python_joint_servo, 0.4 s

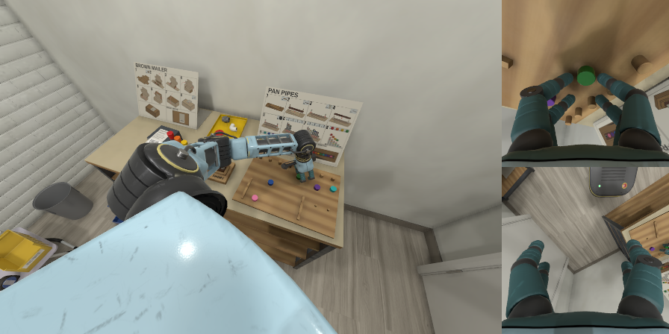R joints -12 123 35 120 128 -90 -46, 365 -263 406, 0 0 -100, 0 100 0, 112, tips 19 -66 131, 19 66 131, -19 66 131, -19 -66 131. L joints 37 40 -47 80 -128 70 90, 553 255 31, 23 -11 -97, 45 89 0, 33, tips 18 24 131, 19 -25 131, -19 -24 131, -19 24 131. Torso joints 726. Base. Head 52 53. Camera 99 59 659, 37 48 -80, 79 -61 0
right.servo_j([-0.210, 2.149, 0.619, 2.088, 2.234, -1.571, -0.810])
right.gripper.move(0.112)
right.move_thumb(0.019, -0.066, 0.131)
right.move_index(0.019, 0.066, 0.131)
right.move_middle(-0.019, 0.066, 0.131)
right.move_ring(-0.019, -0.066, 0.131)
left.servo_j([0.644, 0.692, -0.827, 1.390, -2.232, 1.227, 1.565])
left.gripper.move(0.033)
left.move_thumb(0.018, 0.024, 0.131)
left.move_index(0.019, -0.025, 0.131)
left.move_middle(-0.019, -0.024, 0.131)
left.move_ring(-0.019, 0.024, 0.131)
torso.move(0.726)
base.move(0.000, 0.000, 0.000)
head.move(0.911, 0.919)

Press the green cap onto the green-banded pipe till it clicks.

left.servo_j([0.643, 0.692, -0.827, 1.395, -2.234, 1.229, 1.570])
left.gripper.move(0.032)
left.move_thumb(0.018, 0.025, 0.132)
left.move_index(0.019, -0.024, 0.131)
head.move(0.910, 0.920)
